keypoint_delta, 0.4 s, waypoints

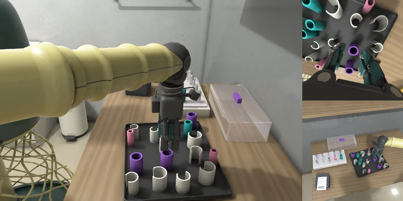R 50 410 549, 0 100 1, 8 1 -100, 51. Base. Camera 526, 0 47 88, 100 0 0

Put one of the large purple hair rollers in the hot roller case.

R499553498501501499500500499 B500500500
